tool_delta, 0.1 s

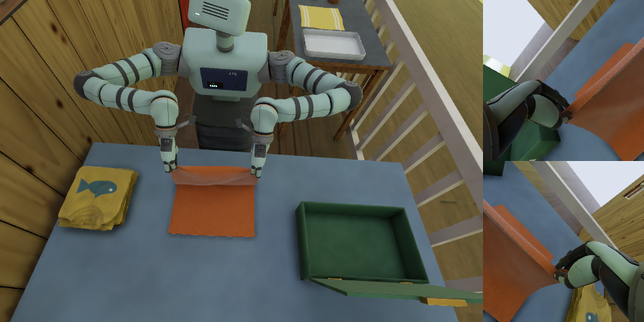R -188 697 414, 0 100 5, -4 5 -100, 2, tips 15 36 103, 19 50 105, 4 50 105. L 80 697 404, 0 100 4, 4 -4 100, 1, tips 12 -35 102, 17 -49 104, 3 -49 104. Base. Camera 1697, 4 85 53, 100 -5 0

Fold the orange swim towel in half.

R501519514501500500498t501516493i498485494m500495498 L500480514499500500499t502485493i500512495m500505498 B500500500
